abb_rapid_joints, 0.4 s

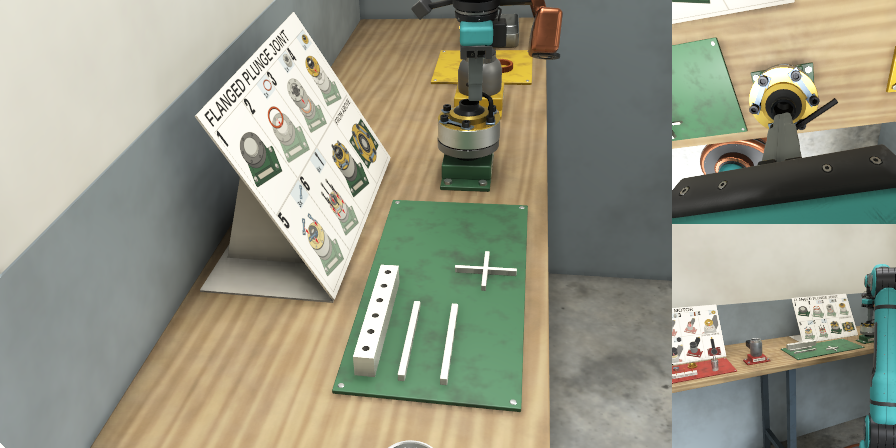R joints 43 14 84 0 82 139, 599 -504 946, 0 1 -100, -3 -100 -1, 0. Camera 655 687 1427, 13 -85 -51, -99 -11 -8
MoveAbsJ [43.2,13.8,84.4,0.3,81.9,138.7], vmax, fine, tool0;
g_MoveTo 0.0;

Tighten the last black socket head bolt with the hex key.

MoveAbsJ [45.1,13.0,85.5,0.2,81.4,136.9], vmax, fine, tool0;
g_MoveTo 0.2;
